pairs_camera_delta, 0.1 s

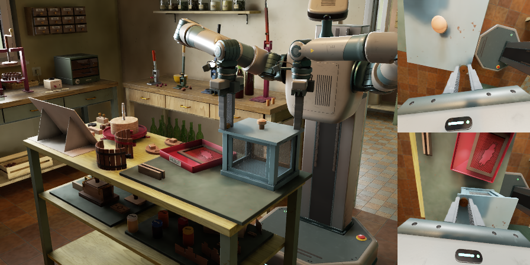R 99 -28 1404, 1 95 31, 69 -23 68, 26. L 348 -27 1394, 1 95 31, 33 -30 90, 25. Base. Camera 611, -1 -95 -31

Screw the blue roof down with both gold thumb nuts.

R: position x=+0 y=+0 z=+0 rotation rx=+0.4 ry=+32.8 rz=+10.6 grip=-7 | L: position x=+0 y=+0 z=+1 rotation rx=-0.1 ry=+32.4 rz=+10.5 grip=-5 | base forward=+0 left=+0 turn_left=+0.0
